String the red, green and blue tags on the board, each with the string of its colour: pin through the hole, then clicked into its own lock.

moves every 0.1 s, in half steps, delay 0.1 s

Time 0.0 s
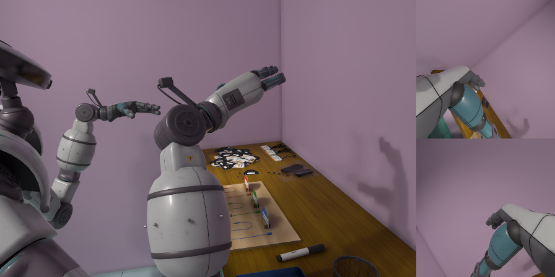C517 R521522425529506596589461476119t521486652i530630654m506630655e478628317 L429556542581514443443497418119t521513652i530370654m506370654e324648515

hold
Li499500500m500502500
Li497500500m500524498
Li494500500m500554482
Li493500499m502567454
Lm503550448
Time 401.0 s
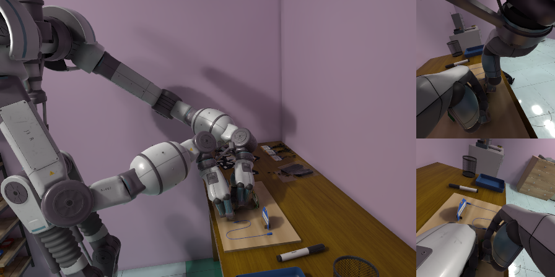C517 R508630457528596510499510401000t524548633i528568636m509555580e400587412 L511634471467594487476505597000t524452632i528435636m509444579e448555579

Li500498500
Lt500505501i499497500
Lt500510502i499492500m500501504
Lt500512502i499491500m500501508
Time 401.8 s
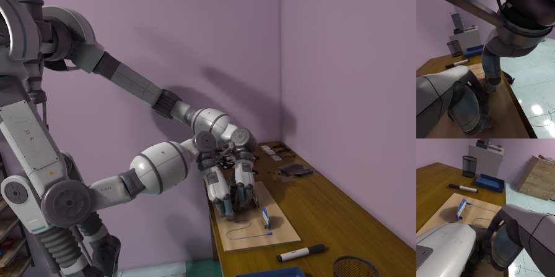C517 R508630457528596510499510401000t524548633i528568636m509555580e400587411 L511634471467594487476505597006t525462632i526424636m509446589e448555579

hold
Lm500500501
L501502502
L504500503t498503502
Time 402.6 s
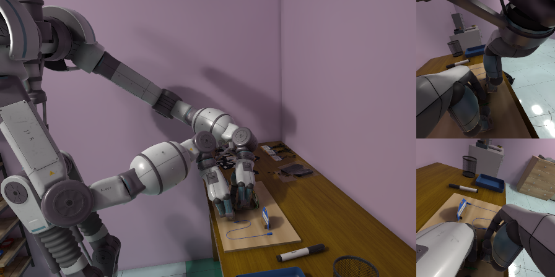C517 R508630457528596510499510401000t524548633i528568636m509555580e400587412 L511633471467594487476505597009t524464634i526425636m508446593e448555578

Lt499499501
L502502499t499498500
hold
L502504499500498500500t499498499
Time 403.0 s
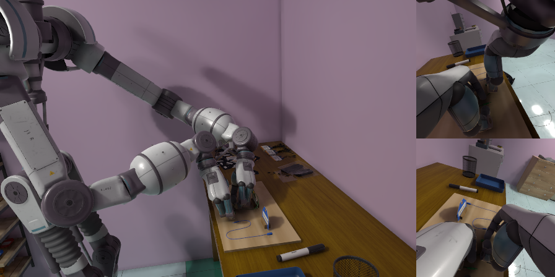C517 R508630457528596510499510401000t524548633i528568636m509555580e400587412 L512633471467594487476505597007t524463634i527425635m508446593e448555578

L502506499498494501500
L503508501498490501500t500498500
L501510502500488500500
L501510502500490500500
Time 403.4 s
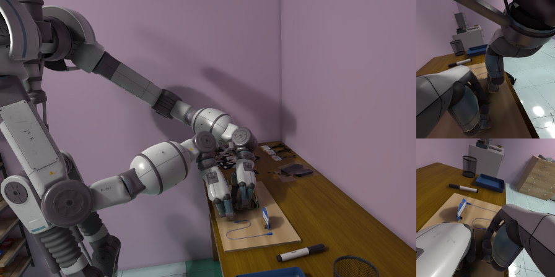C517 R508630457528596510499510401000t524548633i528568636m509555580e400587412 L512633471467593486472505596005t524461633i527425635m508446593e447555579

hold
hold
hold
Lt499499501i500501500
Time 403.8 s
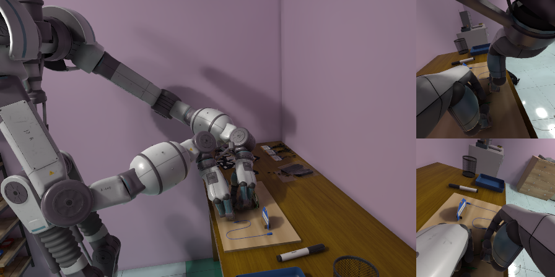C517 R508630457528596510499510401000t524548633i528568636m509555580e400587412 L512634472468593485468505595004t524460633i527425635m508446593e447555580

Lt500496500i501505500
L496508497
Li501505500
Lt499498501i500505500
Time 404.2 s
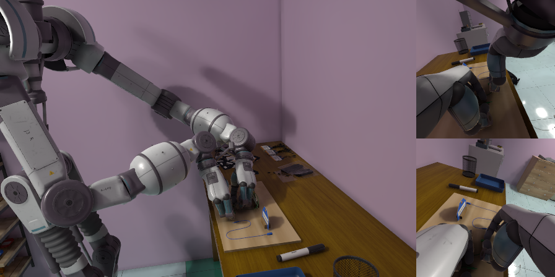C517 R508630457528596510499510401000t524548633i528568636m509555580e400587412 L512634472468594485468505595001t525459632i527428635m508446593e447555580

Lt499498501i500505500
Lt499498501
Lt499497501
Lt499497501
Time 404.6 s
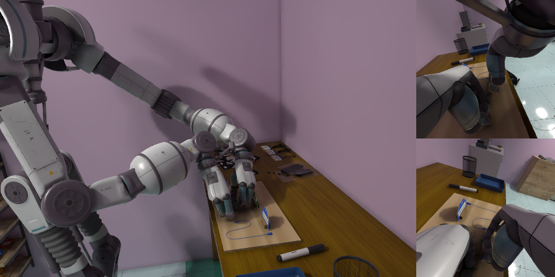C517 R508630457528596510499510401000t524548633i528568636m509555580e400587412 L512634471468593484468505595000t525455632i528434635m508446593e446555580

Lt499497501
Lt499497501
Lt499497501
Lt499497501
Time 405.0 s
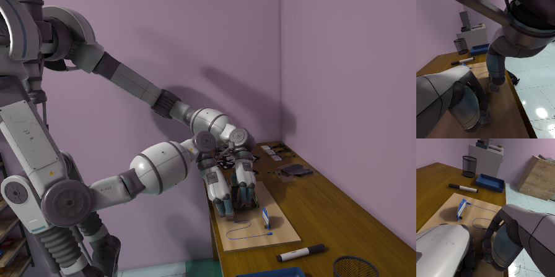C517 R508630457528596510499510401000t524548633i528568636m509555580e400587412 L512634471468593484468505595000t525452632i528434636m508446593e446555580

Lt499501501
Lt500499499i501504498m500500499
Lt500496497i501507496m500500496
Lt501493496i502509495
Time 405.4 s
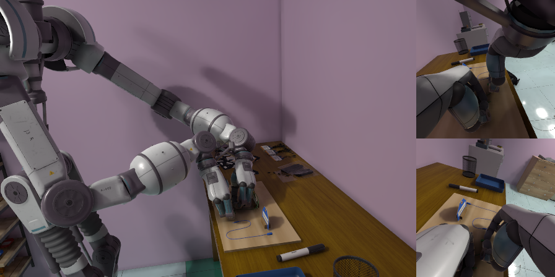C517 R508630457528596510499510401000t524548633i528568636m509555580e400587412 L512634471468593484468505595000t525451633i528434636m508446593e446555580

Lt500493497m500500496
Lm500500496
L500504500m500500496
Lm500500496
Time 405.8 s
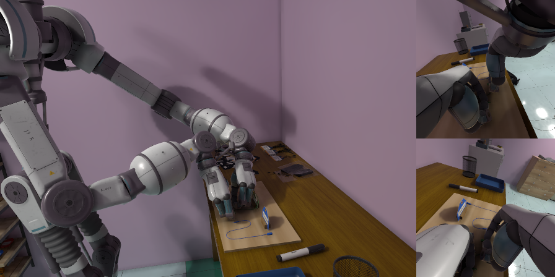C517 R508630457528596510499510401000t524548633i528568636m509555580e400587411 L512634471468593484468505595000t525452632i528435635m508446587e446555580

L500500500
L500498500m500500496
L500498500494506497500t501494498i501506496
L500498500488512490500t500497499i500504498m500500496
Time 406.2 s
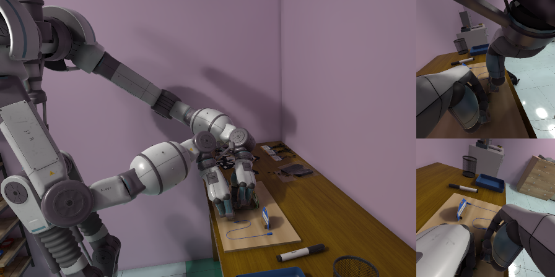C517 R508630457528596510499510401000t524548633i528568636m509555580e400587411 L512634471468593484468505595000t524452632i528435635m508446583e446556581

L497500499487514489500i500503498m500499498
L497500499489510492500
L500500500494506497500
hold
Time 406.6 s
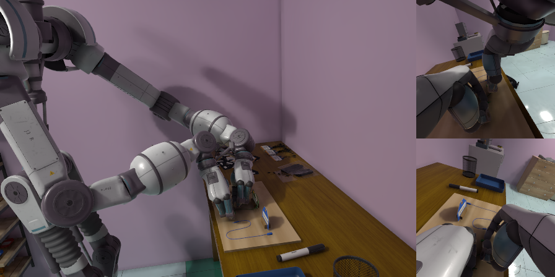C517 R508629457528596510499510401000t524548633i528568636m509555580e400587411 L512633471473594479477515596000t524452632i528435636m508445580e444558580

hold
L500500500
R498502501
R494502510
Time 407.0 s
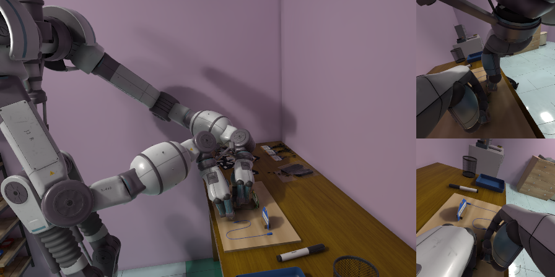C517 R508630457528596510499510401000t524548633i528568636m509555580e400587411 L512633471473594479478516596000t524452632i528435636m508445580e444558580

R488500520
R481500533501500502500
R479502541499500503500
R484504538499500503500
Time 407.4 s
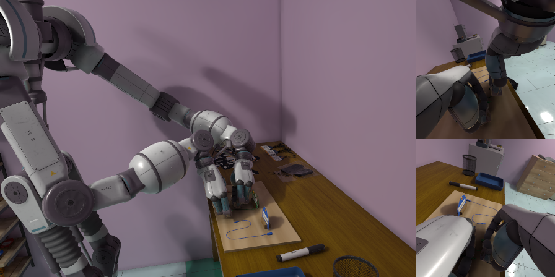C517 R506629461528596510499511401000t524548633i528568636m509555580e400587414 L512633471473594479478516596000t524452632i528435636m508445580e444558580

R493504529e506502515
R498504522
R500504521
R500504518
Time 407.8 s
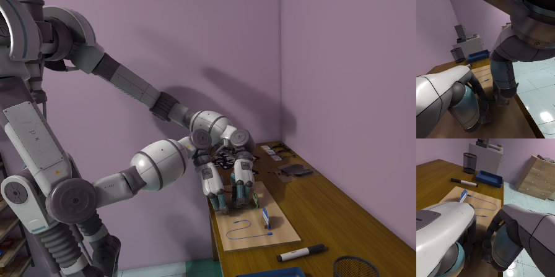C517 R503630468527596510499510401000t524548633i528568636m509555580e400588418 L512633471473594479478516596000t524452632i528435636m508445580e444558580

R502502512
R501502506
hold
hold
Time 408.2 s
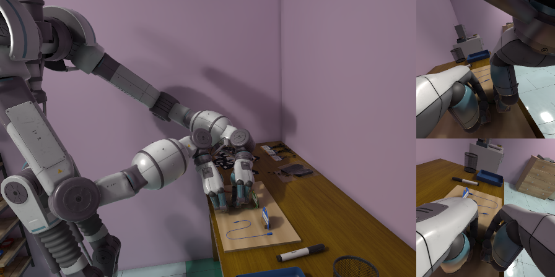C517 R504631471527596510499510401000t524548633i528568636m509555580e401588420 L512633471473594479478516596000t524452632i528435636m508445580e444558580

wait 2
R501500502
R505500504
R506500503
R505502502
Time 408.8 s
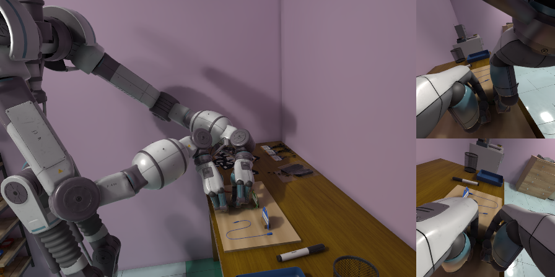C517 R504631471527596510499510401000t524548633i528568636m509555580e401588421 L512633471473594479478516596000t524452632i528435636m508445580e444558580

hold
hold
hold
R503500501
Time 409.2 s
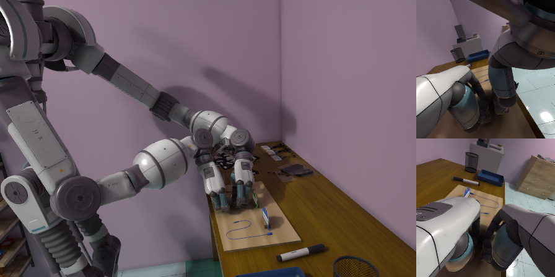C517 R505631471526596510499510401000t524548633i528568636m509555580e401588421 L512633471473594479478516596000t524452632i528435636m508445580e444558580

L497500499
hold
R503500501t500504498 L496502500t501496499i501505498
Rt500505498i501495497 Lt501495498i501505497
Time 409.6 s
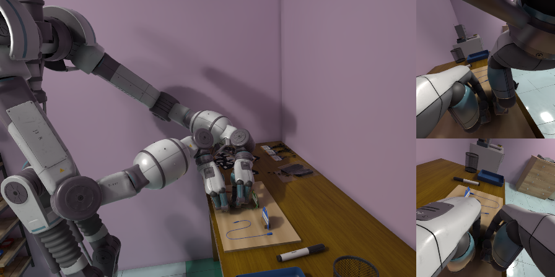C517 R505631471526596510499510401000t524548633i528568636m509555580e402588421 L512633471473594479478516596000t524452632i528435636m508445580e444558580

Rt500504498m500501499 Lt501496499m500499499
R502498499 Lt501495498
Rt501506498i501494497 Li501506497
Rt501506497i501493496 Lt501494497i501507496
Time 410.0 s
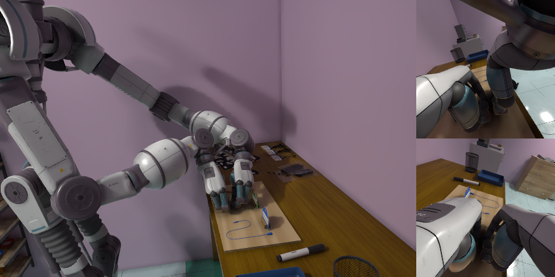C517 R505631471527596510499510401000t524548633i528569636m509556579e402588421 L512633471473594479478516596000t524452633i528435636m508444579e444558581

Rt501507497i501492496 Lt501493497
Rt501508496i501491495 Li502508495
Lt502488493i503512492m500501501
Lt503481489i504519487
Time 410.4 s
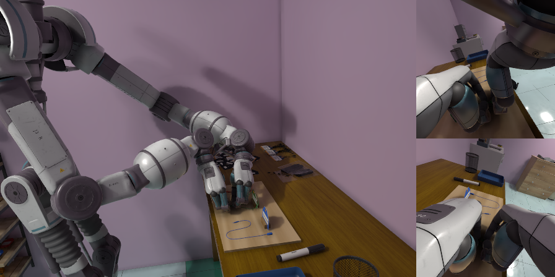C517 R505631471527596510499510401000t523548633i527569636m509556579e402588421 L512633471473594479478516596000t524452633i528435636m508444579e444558581

Lt504479488i505520486
Lt504479487i505521485
Lm500499499
hold
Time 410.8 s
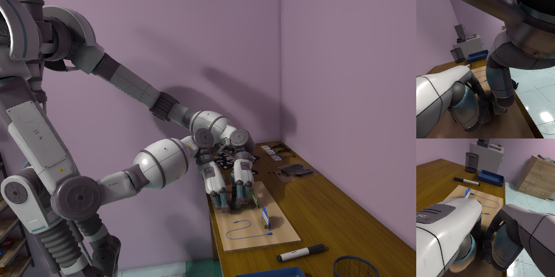C517 R505631471527596510499510401000t523548633i527569636m509556579e402588421 L512633471473594479478516596000t524451633i528435636m508445579e444558581

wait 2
Rt502510495i502490494
R503500501t503513493i503487492
R504500500
R505500502t502514493i502486492
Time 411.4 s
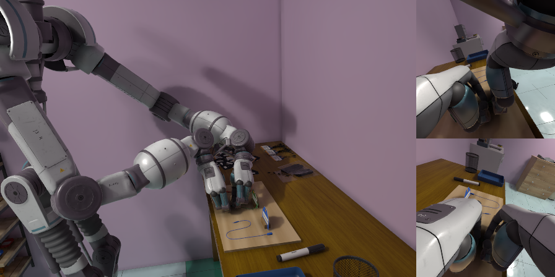C517 R505631471526596510499510401000t524548633i530568636m509556579e402588421 L512633471473594479478516596000t524451633i528435636m508444579e444558581

hold
hold
Rt504513493
hold
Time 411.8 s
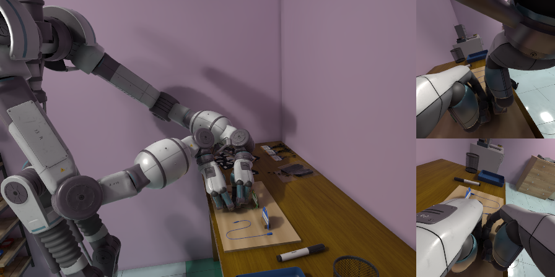C517 R506631471527596510499510401000t522549633i534567636m509556579e402588422 L512633471473594479478516596000t524451633i528435636m508444579e444558581

hold
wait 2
R500502500t504509495i496488492
Rt501503499i499497499
Rt501500500i501500500
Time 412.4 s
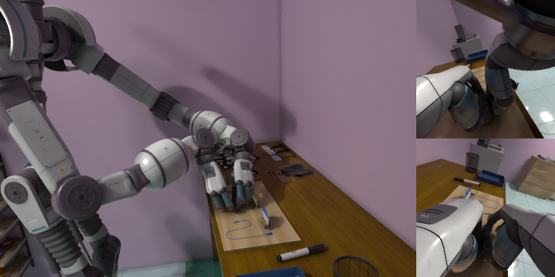C517 R506631471527596510499510401000t522549633i533567636m509556579e402588422 L512633471473594479478516596000t524451633i528435636m508444579e444558581

R497504499t500499500i503500500 L500500500t503482490i504518488
R496504500499500498500i501502500 Lt503483490
R493502499501500497500t500498500i501502500 Li504517488
R495500498501500497500t501496500i499505500m500499505 Lt503487493i503514491m500500498
